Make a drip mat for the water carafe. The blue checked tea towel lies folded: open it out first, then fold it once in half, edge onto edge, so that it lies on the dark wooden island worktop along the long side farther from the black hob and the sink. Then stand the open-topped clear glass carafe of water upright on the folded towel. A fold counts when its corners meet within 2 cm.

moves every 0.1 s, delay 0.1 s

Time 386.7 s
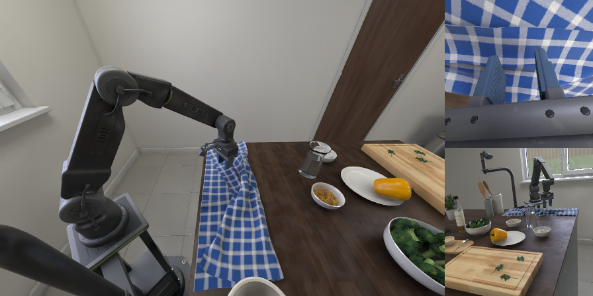C537 R505615366500600500443500582038

R506500478500512500500
R504500486500508500500
hold
R500500499
hold
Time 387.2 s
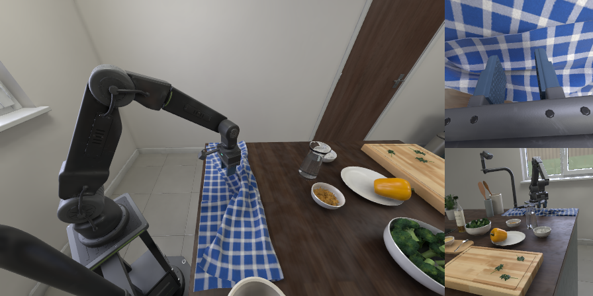C537 R506615360500600501454499589038

hold
R499510498499501500500
R498519496
R498524496500501500500
R499522497
R500517499
R500512500
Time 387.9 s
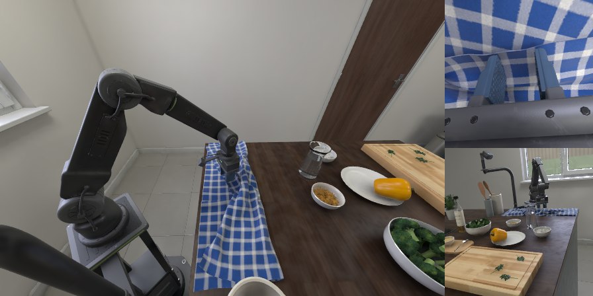C537 R506625359500600500455500589038

R500506500
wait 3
R500502500500500500490
R500503500500500500490
R499502500500500500490
hold
R500503500500500500490
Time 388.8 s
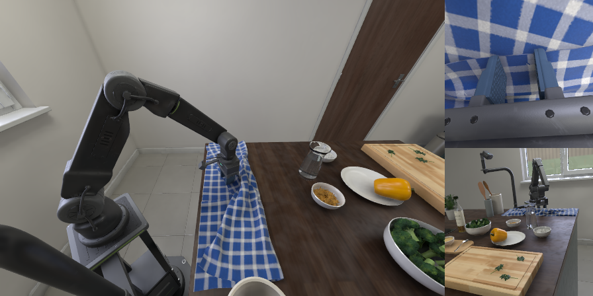C537 R506627359500600500455500589028

R500502500500501500490
R500502500500501500490
R499503500500500500491
R499502500500500500491
R499502500500500501495
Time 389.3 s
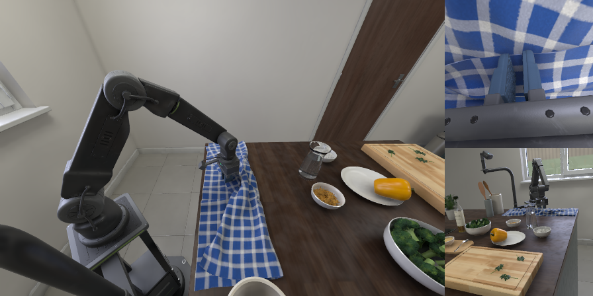C537 R506627359501600500456500590007

hold
hold
R499502500500500500500
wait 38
R500500500
R499497500
R498494500
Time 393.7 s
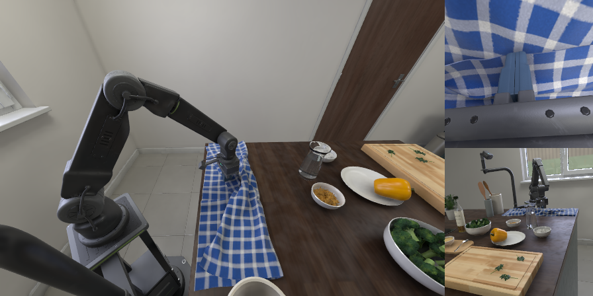C537 R506626359500600500456500590000

R497491500
R498493500
hold
hold
R500498500500500500540
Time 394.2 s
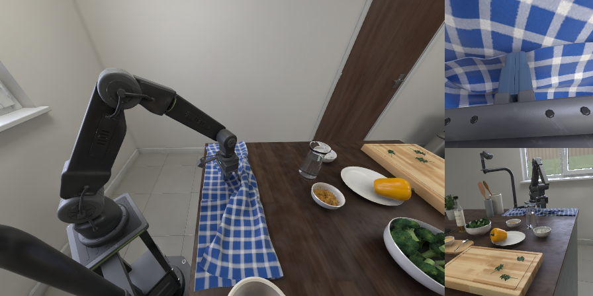C537 R505624359500600500456500590000

R500496501
R498496508
R496499516
R496505515
R497511510
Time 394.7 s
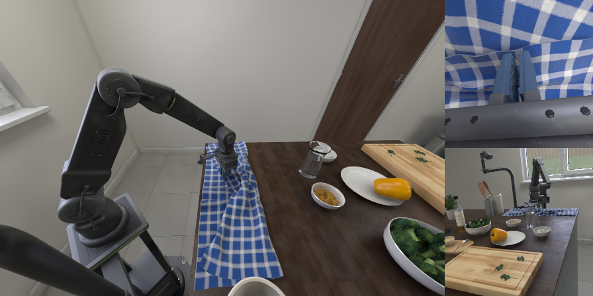C537 R504624364500600500456500590020

R499512505
R499510502
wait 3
R500503499500500500490
R500503499500500500490
R499503500500500500490
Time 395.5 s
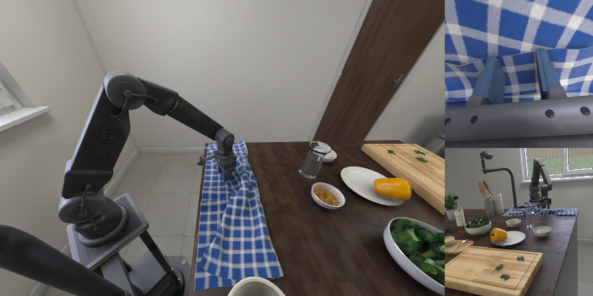C537 R503627365500600500456500590040

hold
R499503500500500501490
R500503499500500501490
R500503499500500500490
R499503499500500500490
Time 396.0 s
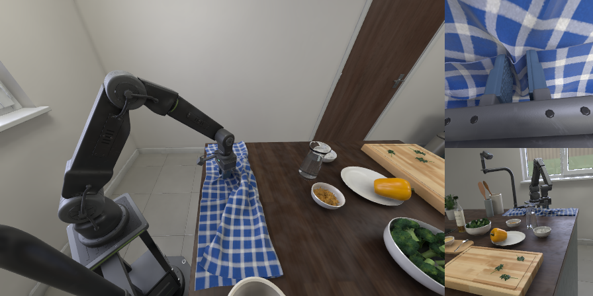C537 R503627365500600501456500590016

R499503500500500500494
R499503500500500500495
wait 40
R499502499
R499500499
R499497500
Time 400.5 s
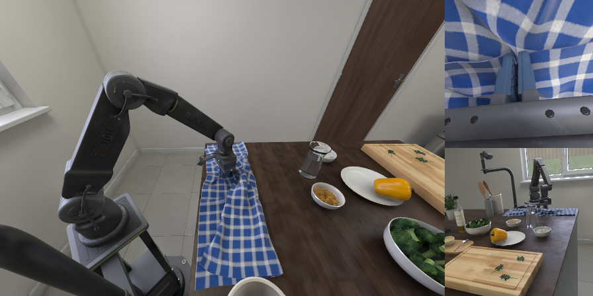C537 R503627364501600501456500590004

R498493500
R498491500
hold
R499498500
hold
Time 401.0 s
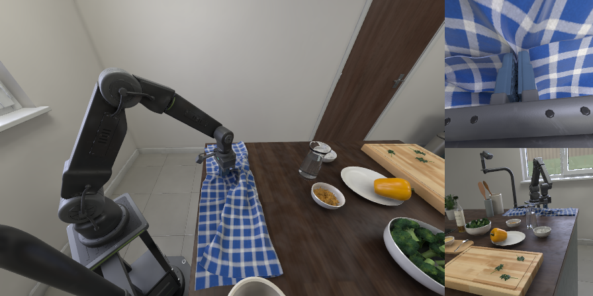C537 R502624364501600501456500590004

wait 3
R502503500
R503506500
R502507500
R501506500500500500540
hold
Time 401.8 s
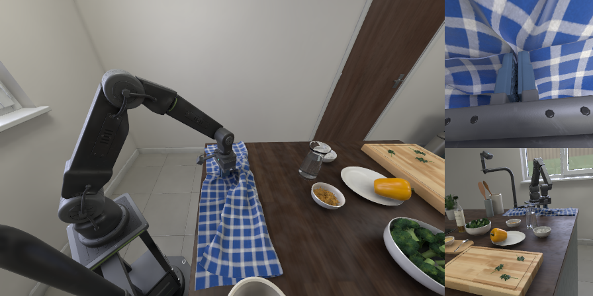C537 R503626365500600501456500590004

hold
hold
hold
hold
hold
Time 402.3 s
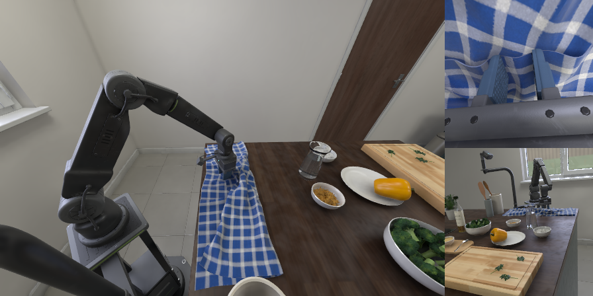C537 R503627364500600500456500590041

hold
R500500500
R500494500
R500486499
R500478497
R501475492500501500500
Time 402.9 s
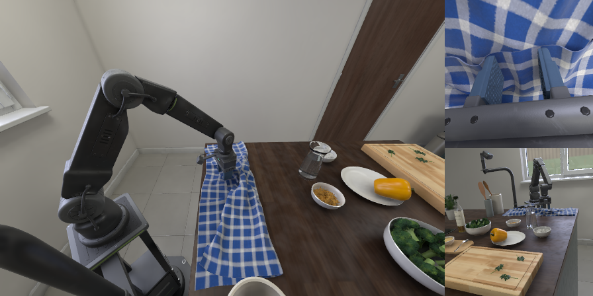C537 R503621364500600501456500590044

R503479477500507500500
R505487462500513500500
R505494458500514500500
R504497462500512500500
R503499470500509501500
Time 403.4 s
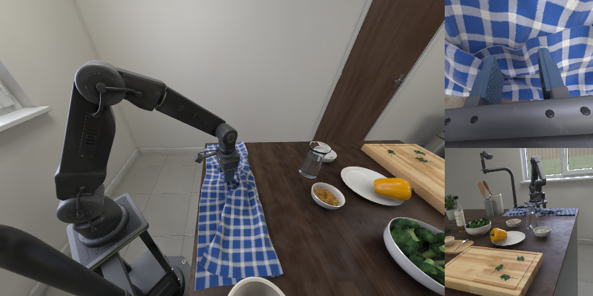C537 R505615347501600501473499596044

R503499478499506500500
R501500488499503500500
hold
hold
hold
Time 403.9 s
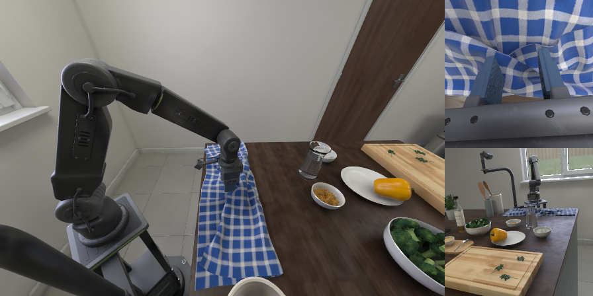C537 R506615341500600500478500598044

R499505510500497500503
R499510520500494500500
R498514527500492500500
R498515527500492500500
R498517521500493500503
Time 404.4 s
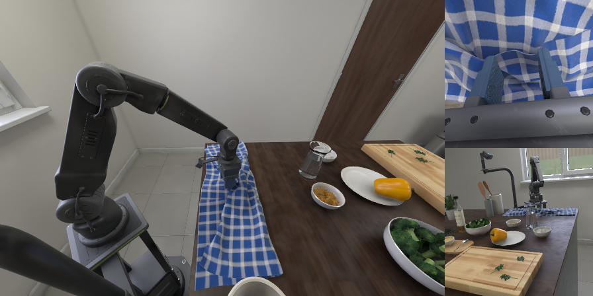C537 R505620351500600500469500595047

R499518513
R499515506
R500512502
R500506500
R500502499500500500497
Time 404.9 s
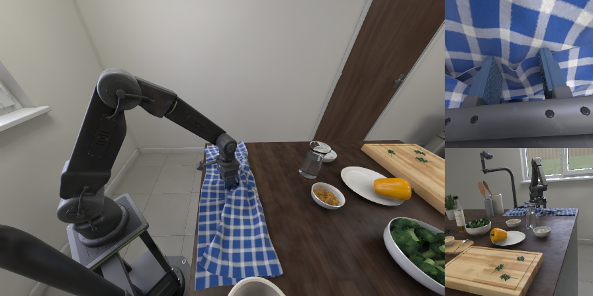C537 R505627355500600500466500594047

hold
hold
R500501500500500500509
R500501500
hold
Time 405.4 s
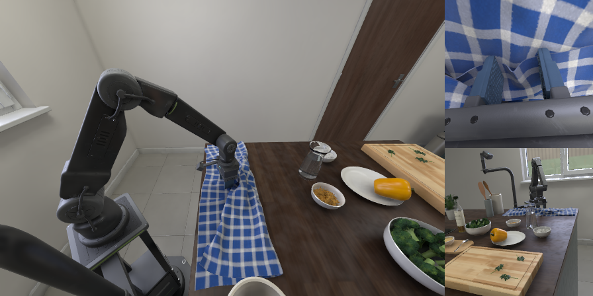C537 R505627354500600500466500594046

hold
R500501500500500500490
R500501500500500500490
R500501500500500500490
R500501500500500500490
R500501500500500500490
R499501500500500500490
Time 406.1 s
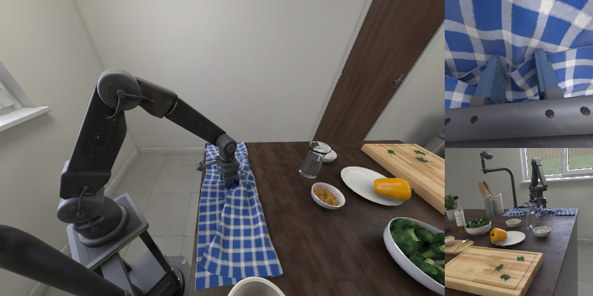C537 R505627354501600500466500594031

R499501500500500501490
R500501500500500501490
R500501500500500500492
R500501500500500500492
R500501500500500500494
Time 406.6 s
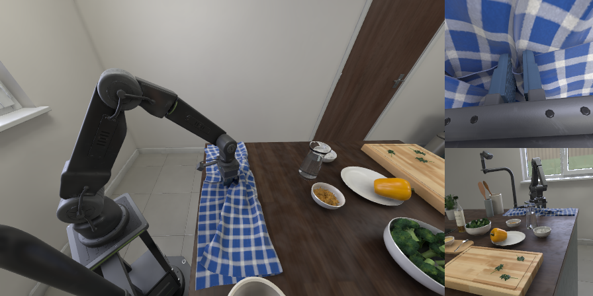C537 R505627354500600500465500594011

R500501499500500500494
R500501499500500500495
R500499500
R500496500
R498493500
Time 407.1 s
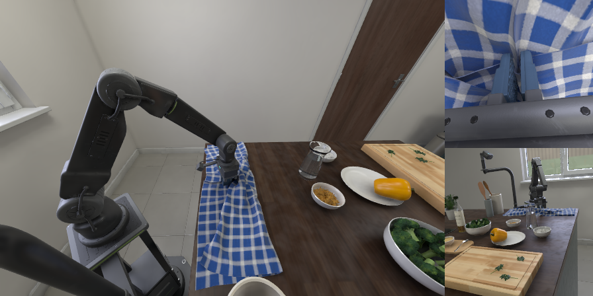C537 R505626354500600500466500594009

R497491500
R498493500
hold
hold
hold
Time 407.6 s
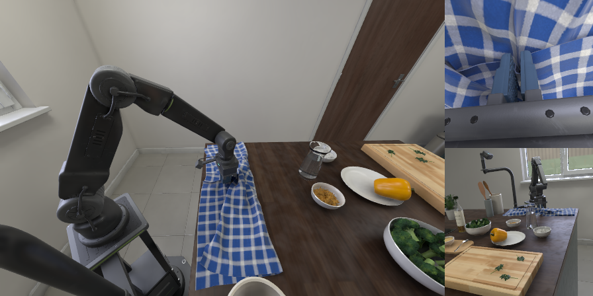C537 R504623354500600500465500594009

R500502500
R500504500500500500513
hold
hold
hold
hold
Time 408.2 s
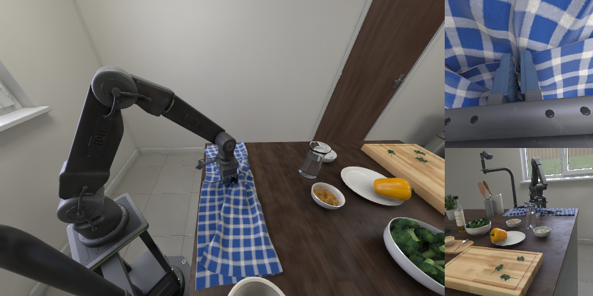C537 R504624354500600500466500594022

hold
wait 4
R500489500500500500518
R501477498500500500540
R503471492500504500540
R504472485500509500540
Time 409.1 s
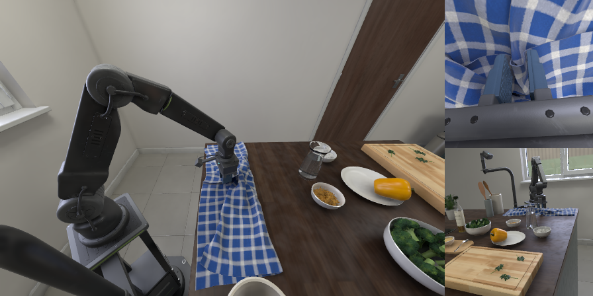C537 R504618354500600500466500594022

R505480481500518500540
R506490479500526500540
R507496475500530500540
R507498471500531500540
R508498469500531500539
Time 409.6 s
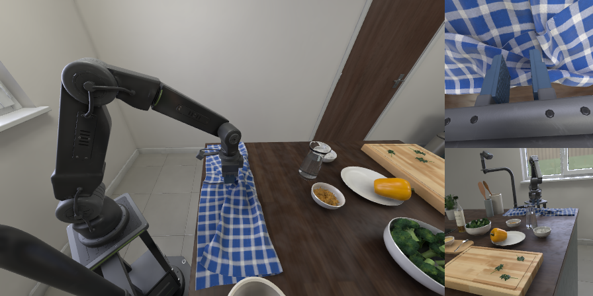C537 R508611342501600500506499600036

R508498469500531500500
R509497469500531500500
R509498470500531500500
R508499471500531501500
R507500471500531500500
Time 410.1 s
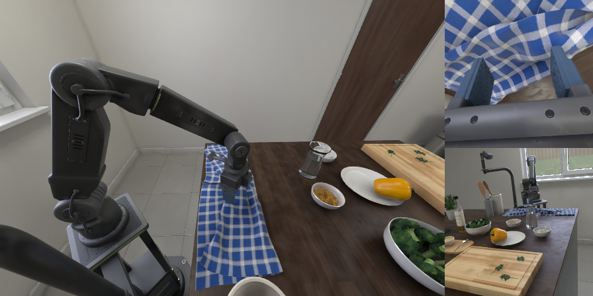C537 R512610326500600501559499581071

R507504467499531500500
R507509463499530500500
R507514461500530500500
R506517461500531500500
R506518463500530500500
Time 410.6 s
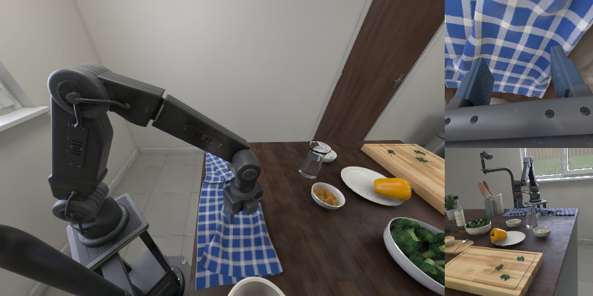C537 R516615306500600500595500532071

R505518468500528500500
R503520478499518500500
R502522488499508500500
R500519495
R500514497
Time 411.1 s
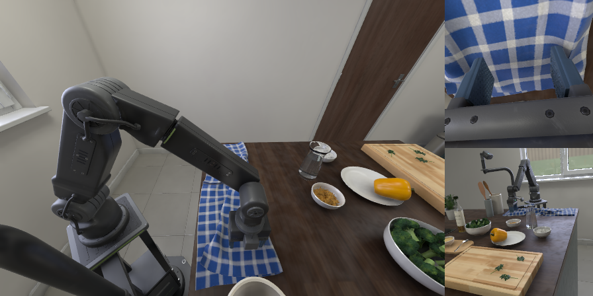C537 R518625296500600500600500504071

R500507494500502499500
R501502489500504500500
R501501486500505500500
R501500487500504500500
R500495492
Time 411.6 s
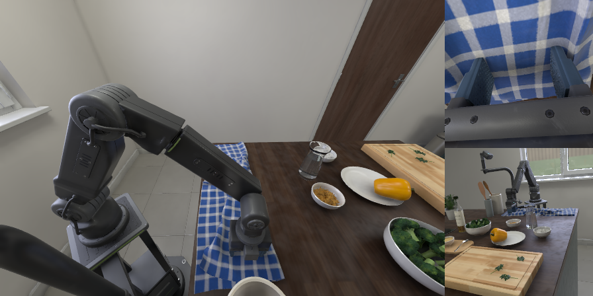C537 R518627291500600500600500499071

R500488497500501500500
R500476500
R500469500
R500477500
R500491500
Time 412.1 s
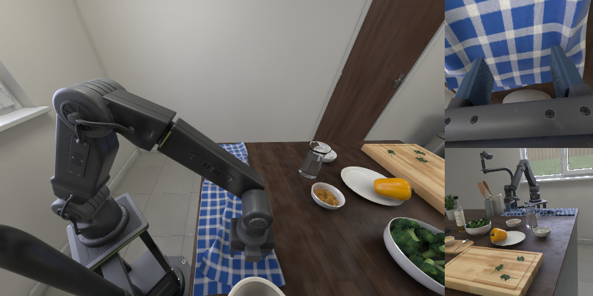C537 R518617290500600500600500497071

hold
hold
hold
R491500500500487500468
R481500500500473500500
R476500500500467500500
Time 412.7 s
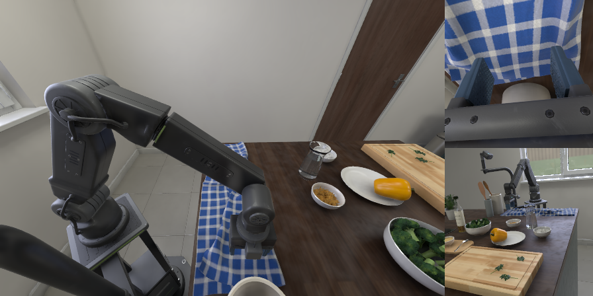C537 R516616290500600500600500509071

R476501499500467500500
R476501499500467500500
R476500499500467500500
R476500500500467500500
R476500499500467500500
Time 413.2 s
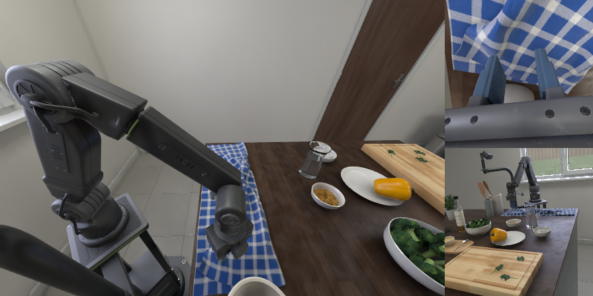C537 R503616289501600500577499564039

R476500499500467500500
R477500499500468501500
R479501500500471501500
R483501500500475500500
R490500500500485500500
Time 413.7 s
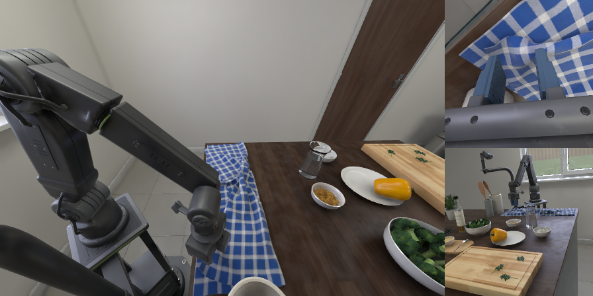C537 R492616289500600501531499595039

R496500500
hold
R500500500
hold
R499504498500499500500
R495513494500496500500
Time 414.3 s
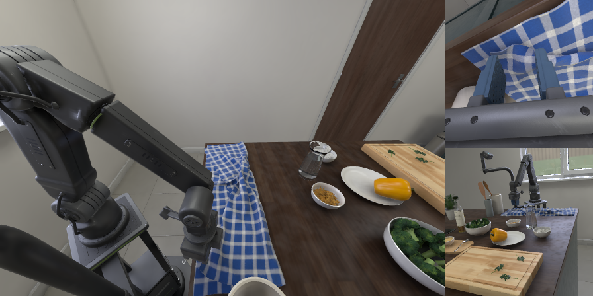C537 R490616289500600500522499597039

R494519492500495500500
R495520493
R498518496
R499514499500499500500
R500509500
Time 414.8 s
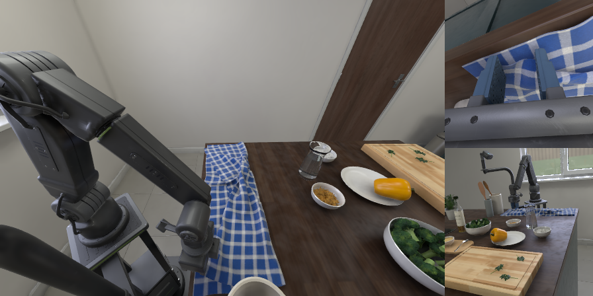C537 R488625286500600501517499598038

hold
R500501500
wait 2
R500501500500500500490
R500501500500500500490
R500501500500500500490
hold
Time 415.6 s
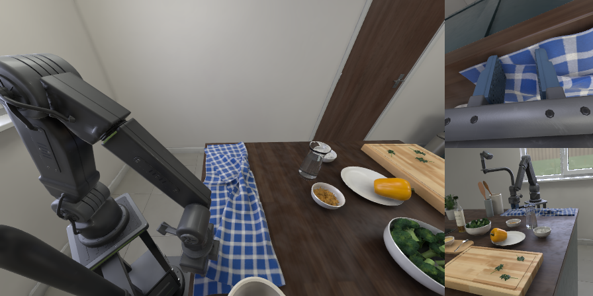C537 R488627286500600500516500599034

R500501500500500500490
R500501500500500500490
R499501501500501500490
R499501501500501500491
R500501500500500500493
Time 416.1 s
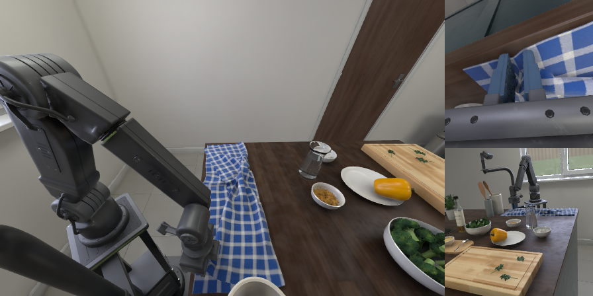C537 R488627286501600500517500599006

R500501500500500500495
hold
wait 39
R500500500
R500498500
R500495500
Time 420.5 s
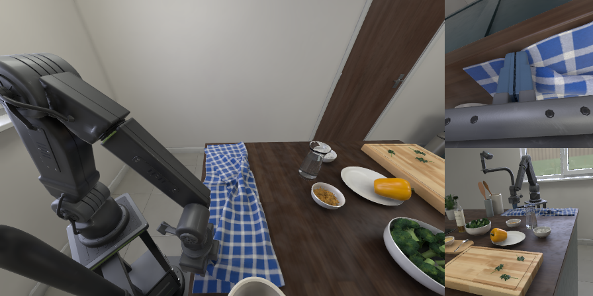C537 R488626286501600500517500599000

R500491499
R500491498
hold
hold
hold
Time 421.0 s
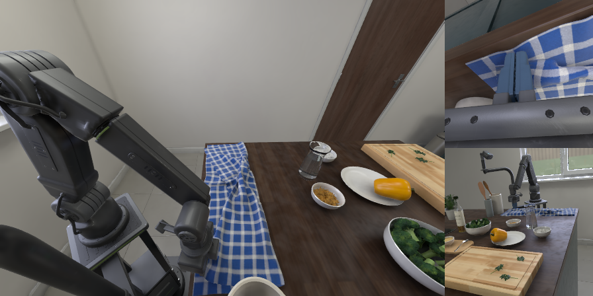C537 R488623285501600500517500599000

R500498500500500500538
R501497500
R506502500500501500500
R509508500
R507511500500501500500
R503510500
